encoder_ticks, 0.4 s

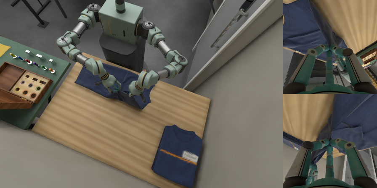R joints 97 4 -87 83 -107 79 57, 513 161 936, 9 45 -89, -100 3 -9, 2, tips 0 -11 145, 7 4 144, -8 4 144. L joints 102 55 -81 93 -107 111 -4, 517 276 999, 10 -34 -94, 98 -14 15, 1, tips 0 8 148, 7 -5 148, -7 -6 148. Torso joints 255. Base. Camera 777 414 1822, -32 -8 -94, -36 93 4
3146,2095,1062,2987,833,2951,2691,2,0,-11,145,7,4,144,-8,4,144,3205,2674,1130,3106,832,3310,2001,1,0,8,148,7,-5,148,-7,-6,148,255,0,0,2048

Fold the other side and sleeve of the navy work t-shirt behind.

3129,2107,1055,3075,813,2946,2765,0,0,-4,141,-2,-1,139,0,0,139,3157,2761,1155,3272,858,3281,2085,6,0,-8,140,-12,7,136,10,6,137,255,0,0,2048
